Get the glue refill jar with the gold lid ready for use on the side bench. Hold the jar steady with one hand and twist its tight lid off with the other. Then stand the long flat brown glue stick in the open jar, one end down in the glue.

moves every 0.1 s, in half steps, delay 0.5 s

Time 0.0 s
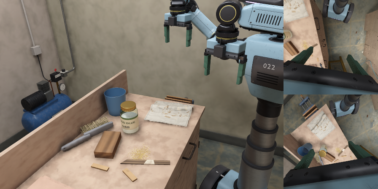C527 R535574507501600500567500425110e554541576 L562586431500600500567500426110e631545404

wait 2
R495500503498506500500
R486500510496516501500
R477500519494524501500
R468500526492534499500
R461502531492542499500
R454506538490552499500
R452510544486560496500e503536535
R447516549487566494500e503540537
R442524553487572492500e499548534
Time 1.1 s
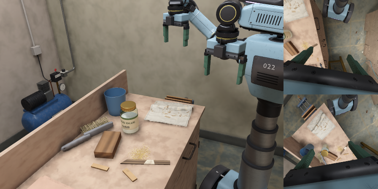C527 R532574510500600497555497417110e554544579 L562586431500600500567500426110e631545404

R440534554486576488500e494558531
R438544552486580484500e492564529
R439554548486582482500
R442564542489582478500
R445572533491582475500e479570505
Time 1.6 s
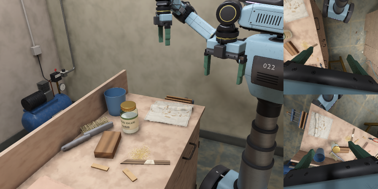C527 R518577521499599486503486401110e554555588 L563586431500600500567500426110e631545404

R447578519494582471500e476570497
R451584505496580469500e469570488
R455586492500576470500e467566477
R459582478504572470500e464562467
R464582465508570471500e461556458 Le502498500
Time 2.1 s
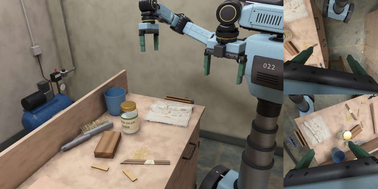C527 R502592534501596473431481430110e550574594 L562586431500600500567500426110e631545404

R468574455512566473500e460544452
R469562447515562478500e463536446
R474554442517558482500e463528443
R478546438518554486500e467518443
R480536441519550491500e468508441
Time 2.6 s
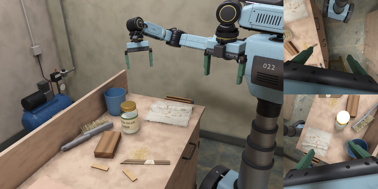C527 R489615532508595470400507496110e541592586 L562586431500600500567500426110e631545404

R480524443519546496500e470500441
R481516447518542500500e477500446
R484510451518538502500e481498449
R486504458516534504500e484492455
R487500462513530506500e487486462
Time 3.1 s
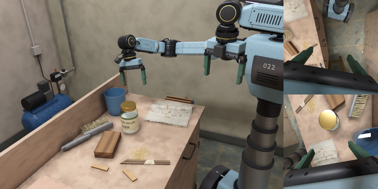C527 R483629518511597479414520547110e533599574 L562586431500600500567500426110e631545404

R490498470511524506500e488486466
R491496477507518505500
R494496483505514505500
R495498489503510505500
R499498496502504502500
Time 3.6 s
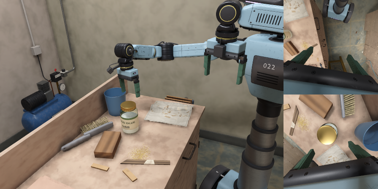C527 R477633503505600494441508581110e526597557 L562586431500600500567500426110e631545404

hold
R500500500
hold
hold
R500506500500516500500
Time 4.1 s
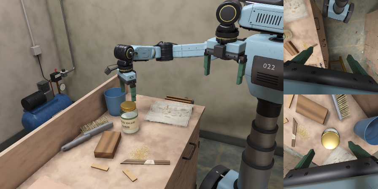C527 R475633498500600500454500589110e525596552 L562586431500600500567500426110e631545404

R498510500500536500500
R496516497500554500500
R496522497500568500500
R498526498500580498500
R498526498500588498500
R498526498500588500500
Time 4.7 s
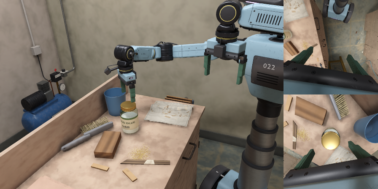C527 R475634498500600500466500594110e525597552 L562586431500600500567500426110e631545404

R498526500500582500500
R500522500500568500500
R500520500500552500500
R500520500500530500500
R500520500500508500460
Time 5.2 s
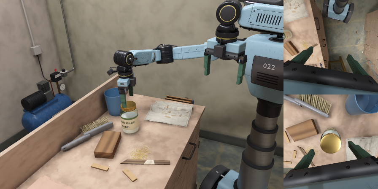C527 R475640497500600500532500595110e525599551 L562586431500600500567500426110e631545404

R500512500500500500460
R500504500500500500460
R500500500500500500460
R500500500500500500460
R500500500500500500490
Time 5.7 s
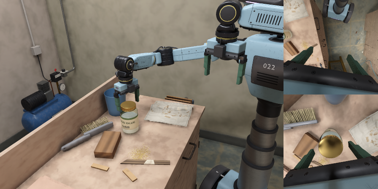C527 R475646497500600500572500569109e525603551 L562586431500600500567500426110e631545404

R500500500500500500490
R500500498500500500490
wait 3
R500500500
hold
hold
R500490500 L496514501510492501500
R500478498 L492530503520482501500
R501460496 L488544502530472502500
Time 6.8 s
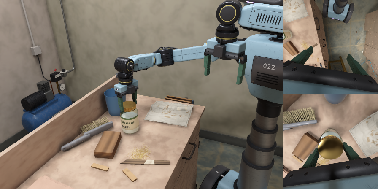C527 R475647497500600500573500569075e525603551 L562586431500600500567500426110e631545404

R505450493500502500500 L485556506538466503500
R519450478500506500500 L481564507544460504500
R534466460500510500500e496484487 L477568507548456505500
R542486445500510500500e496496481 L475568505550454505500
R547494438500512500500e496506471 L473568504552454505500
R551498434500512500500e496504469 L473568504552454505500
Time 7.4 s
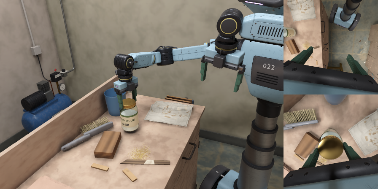C527 R475640497500600500573500568077e525600550 L560596432497598522580515442110e632553396

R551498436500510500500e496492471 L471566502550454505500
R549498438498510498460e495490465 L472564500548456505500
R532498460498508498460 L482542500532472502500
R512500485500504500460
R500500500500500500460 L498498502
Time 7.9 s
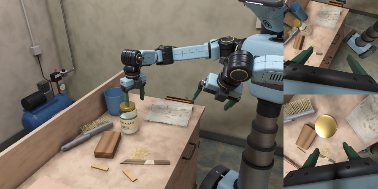C527 R487635482500600500580500560066e524599544 L553615434475577558594534495110e639574381

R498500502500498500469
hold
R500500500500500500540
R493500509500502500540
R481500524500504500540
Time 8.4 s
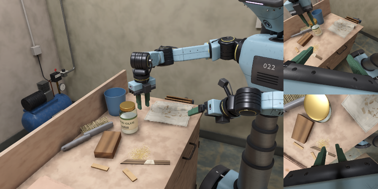C527 R494635473500600500583500556016e523598540 L549624434460562568591534523110e643586376

R466498540500506500540
R454498554500508500540
R449496562500510500540
R451498560500510500540
R457498551500510500539
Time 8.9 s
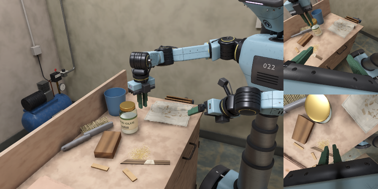C527 R492634475500600500583500556021e523598540 L549624434460562568591534523110e643586376

R464498543500508500500
R471498534500506500500
R478500525
R488500514500502502500
R495500505
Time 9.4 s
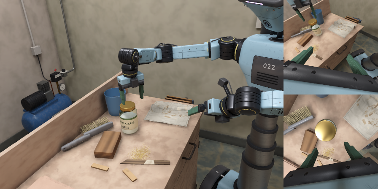C527 R479634491500600500588500547100e524596548 L549624434460562568591534523110e643586376

hold
R500500500
hold
R500506500
R498518502
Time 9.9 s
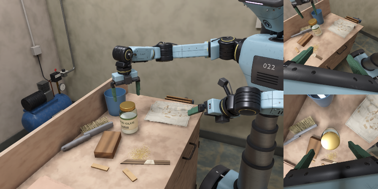C527 R474634497500600500590500544110e524596550 L549624434460562568591534523110e643586376

R496530501
R494540501
R496540501
R498538500
R498530500
R500522500
R500512500
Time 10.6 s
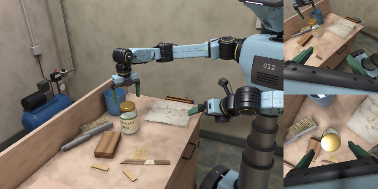C527 R473637497500600500590500545110e524597550 L549624434460562568591534523110e643586376

hold
R500502500502500498500
R500500500502500498460
R500500500500500500460
R500500500500500500460
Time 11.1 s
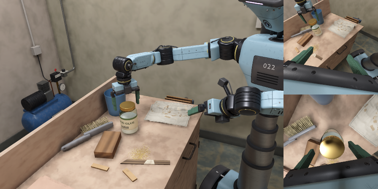C527 R473646497500600500590500545110e525600550 L549624434460562568591534523110e643586376

R500500500500500500460
R500500500500500500460
R500502500500500500490
R500502500500500500490
R500500500500500500490
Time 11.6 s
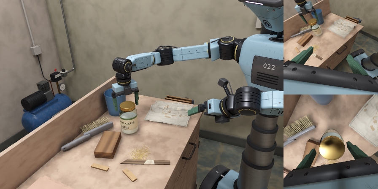C527 R473647497500600501589499545093e525601550 L549624434460562568591534523110e643586376

hold
hold
hold
hold
R500486500 L496508499506494501500
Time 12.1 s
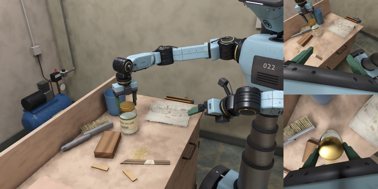C527 R473647497500600501589500545076e525601550 L549624434460562568591534523110e643586376

R500470498 L494516499512490502500
R507448491 L492522499516486500500
R517436478 L488528500520482501500
R536452457 L484536500524478503500
R553476435 L482540498528474504500
R563488422498500500500 L478544499530472502500
R563492422 L474544500532470502500
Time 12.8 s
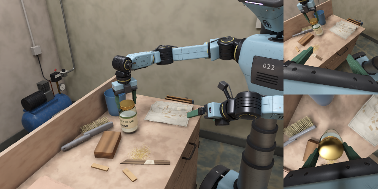C527 R473643497501600501590499545076e524600550 L548626434456558569590533529110e644588376

R563494424 L471542504532472502500
R565492422e496490455 L473538504528474502500
R563492424e496482453 L473532504526474504500
R558492429e499488451 L475526507524476503500
R553494437 L475522509520480503500
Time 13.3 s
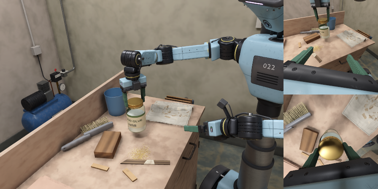C527 R487635479500600500590500544076e523598542 L541638434437537568577521560110e648606376

R546492444 L477516509518484502500
R539492453 L479514509514488502500
R531494462 L483512510510490501500
R524496473 L485508510
R517496480e502490486 L487506508
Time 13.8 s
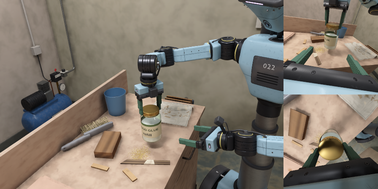C527 R504634459500600500590500544076e523597530 L534647436422520559561506579110e648623381

R510496489 L491504505500500500500
hold
hold
hold
L491502509
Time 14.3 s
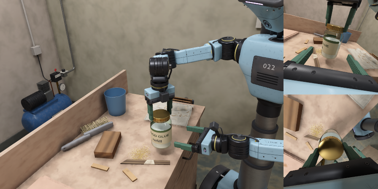C527 R511634450500600500590500544076e524597522 L529649438417515554555500584110e646629386

L477508517
L464512525
L455514530
L451514534500500498500
L449514535
L455510532
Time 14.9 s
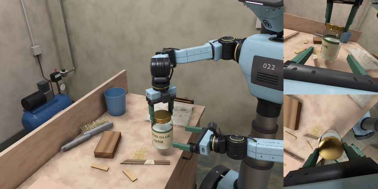C527 R512634449500600500590500544076e524596521 L527650440417515554555500583110e643631389

L464508525
L472504516
L480504513
hold
hold
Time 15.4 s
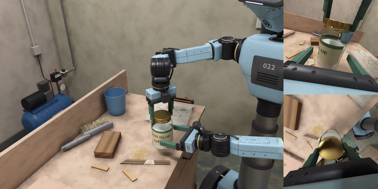C527 R512634449500600500590500544076e524596521 L514654449418515555555500583110e630633403

hold
L500500500500500500460
L498500500500500500460
L498498500500500500460
L500498500500500500460
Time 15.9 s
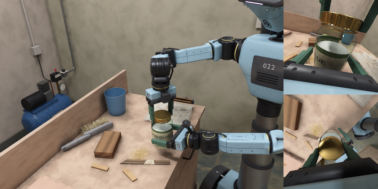C527 R512634449500600500590500544076e524596521 L508655452418515555555500583110e626633408

L500498500500500500490
L500500500500500500490
L500500500500500500490
hold
hold
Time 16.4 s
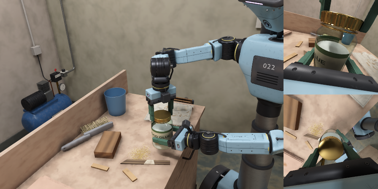C527 R512633449500600500590500544076e524596522 L508655452418515555555500583088e626633408

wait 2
R502496500500476500500
R502496500500450500500
R502496500500424500500
R502496500500406500500
R500496500502400500500
R500496500502398500500
R502496502502398500500
R502496502500398502500
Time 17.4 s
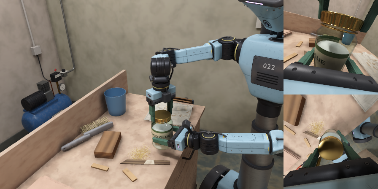C527 R512634449500600499576501565076e524595522 L508655452417515554555500584088e626633408

R502496502502398502500
R500496502502398502500
R500496502502398502500
R500496502502400502500
R500496502502400502500 L500500498
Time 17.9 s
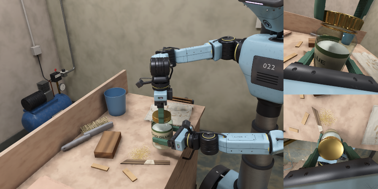C527 R512633449500600499490501599076e524594522 L508655452418514555556500583088e626633409

R500496502499400504500
R500496502499398504500
R500496502501398504500
R498496500499398504500
R498496500499398504500
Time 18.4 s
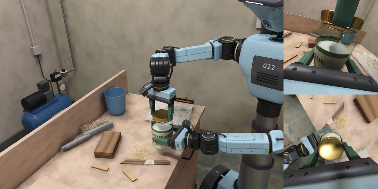C527 R512633449501600499412501548076e524593522 L508655453418514555556501583088e626633409

R498496502499398504500
R500496502499398504500
R498496502497400504500
R498496500498400502500
R498494500498400502500
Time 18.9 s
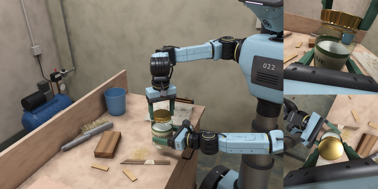C527 R512633449501600500407501463076e524593522 L508655452418515555555501583088e626633409

R500492500497398504500
R500492500497398504500
R500492500498402502500
R500492498498416502500
R500496500500434500500
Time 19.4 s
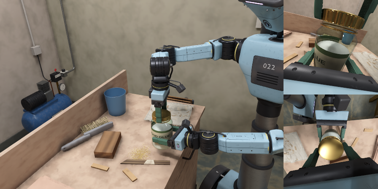C527 R512633449501600501487501401076e524592522 L508655452418516555555501583088e626632408

R502502502502464500500
R502502500500488500500
hold
hold
R500484502
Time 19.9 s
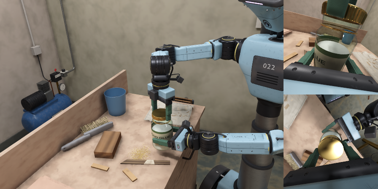C527 R512631449500600499568500427076e524591522 L508656452418516555555500583088e626633408

R501466506500502500500
R506462529500510500500
R510470558500518500500e494476558
R512484588500530500500e495478592
R516502605502540498500e501494609
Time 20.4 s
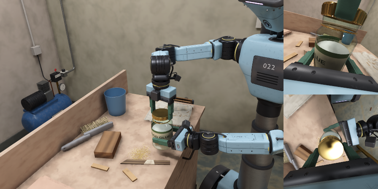C527 R512631449500600500575500434076e524591522 L508655452418515555555500583088e626633408

R518530605502544498500e507512608
R515554595502544498500
R511582570500542498500
R506598545500542500500
R504602527500540500500
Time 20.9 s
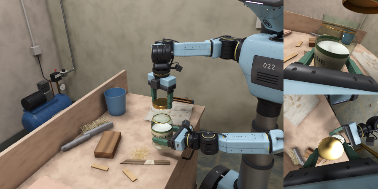C527 R514624464499600499562500421076e523586540 L508655452418515555555500583088e626633409

R504598519500536500500
R502588514500532500500
R502582512500530500500
R501574510500524500500
R501566508500518500500
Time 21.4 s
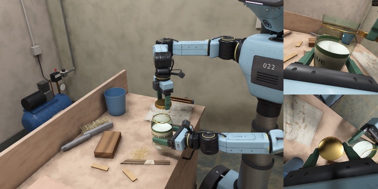C527 R517641483500600500529500404076e526592557 L508655452418515555555500583088e626633409

R501558506500510500500
R502548502
R500540500
R500534500
R500526500
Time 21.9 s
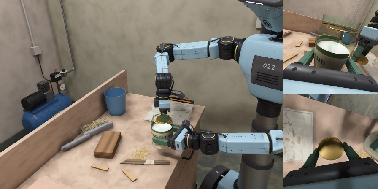C527 R518666487501600500499500400076e528600561 L508655452418515555555500583088e626633409

R502518502
R500510502
R500502500
hold
hold
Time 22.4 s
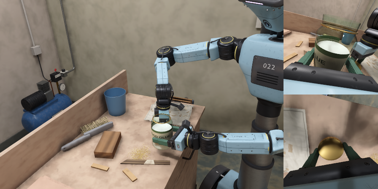C527 R518679488501600500495500400076e528605560 L508655452418515555555500583088e626633409

R500504500498500502516
R502500502
R502482502500500500500
R500456500
R501428496500508500500
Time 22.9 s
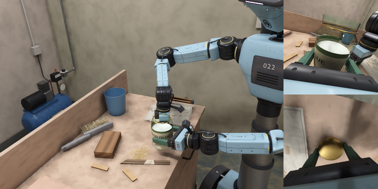C527 R518681488501600501495501400076e528606560 L508655452418515555555500583088e626633409

R501410492498518500519
R498396482498524500500
R498388473500528500500
R497386463500530500500
R496388457500530500500e484464453
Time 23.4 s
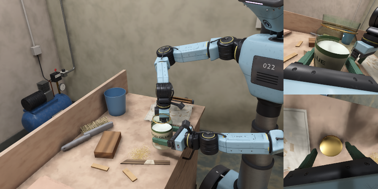C527 R518675488500600501494501400092e528604561 L508655452418515555555500583088e626633409

R495390451500530500500e484458443
R494400441500530500500
R490420422500530498500
R485444403498528500500
R486484397498522500500
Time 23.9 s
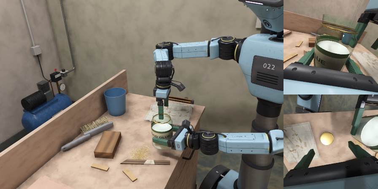C527 R517642480500600500466500406110e525594554 L508655452418515555555500583088e626633409

R486520407500516500500
R490556442500508502500
R495576477500502502500
R498576498
R498562500
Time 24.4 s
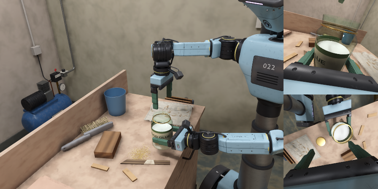C527 R514624457500600499442500418110e523587530 L508655452418515555555500583088e626633408

R500548500
R500534502500500500460
R500518502498500500460
R500506500498500500460
R504500501500500500460
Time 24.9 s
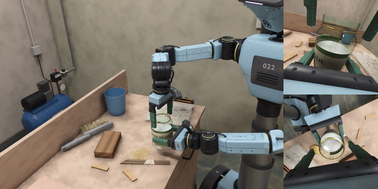C527 R512639450500600500439500421110e523592523 L508655452418515555555500583088e626633408

R504500501500500500490
R504500501500500500490
R502500502500500500490
hold
hold
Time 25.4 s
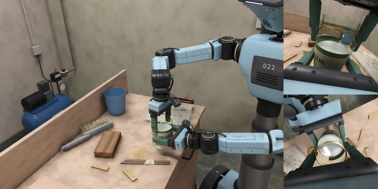C527 R512645449499600499439499421088e523596524 L508655453418515555556500583088e626633408

hold
hold
L498498498502498500522
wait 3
R494494503 L511500493
R482494512 L526498483
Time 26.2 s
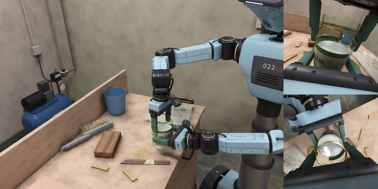C527 R512646450499600499439499421088e523596524 L508655452418515555555500583097e626633409

R466494524 L546498470
R451494536 L562496460
R440496552 L575488452
R436498566 L584476445
R435500576502500500500 L587464441
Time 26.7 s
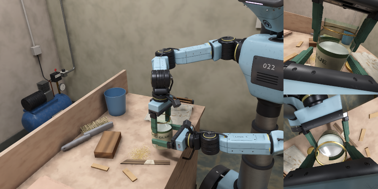C527 R510646451499600499439499421088e523596525 L511655451417515554555500584110e628633405

R439500580 L583454443
R444500581 L573452451
R449500580 L560456458498502500500e559458456
R452500572 L549466466e547466468
R457500565 L536476475e537480479
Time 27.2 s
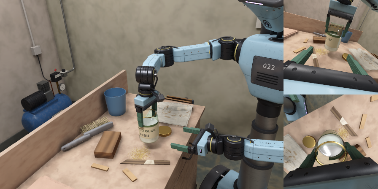C527 R496646464500600499439499421088e523596533 L529651438417515554555500584110e643632389

R462504557502500500500 L523484483e524490489
R465510550 Le511496495
R472520541
R482530528 L500500500
R490530517
